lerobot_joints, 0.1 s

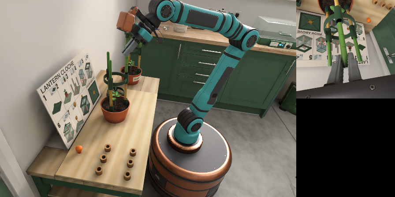R joints -33 -24 105 0 60 0, 462 257 364, 54 35 -77, -54 84 0, 11. Camera 282 994 675, 7 -81 -58, -98 -15 10
{"j1.pos": -32.7, "j2.pos": -24.0, "j3.pos": 104.5, "j4.pos": 0.1, "j5.pos": 59.8, "j6.pos": 0.1, "grip.pos": 10}

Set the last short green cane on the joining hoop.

{"j1.pos": -32.7, "j2.pos": -24.2, "j3.pos": 105.5, "j4.pos": 0.1, "j5.pos": 59.0, "j6.pos": 0.1, "grip.pos": 0}
